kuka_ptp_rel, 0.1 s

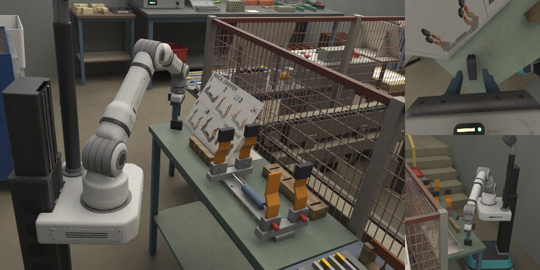R joints -69 48 73 0 59 82, 298 617 892, 0 1 -100, -23 -97 -1, 42. Torso joints 461. Base. Camera 236 -1028 1657, 10 88 -46, 99 -7 9

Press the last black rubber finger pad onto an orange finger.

PTP_REL {A1 -0.02, A2 0.04, A3 -0.05, A4 -0.01, A5 0.03, A6 0.02}
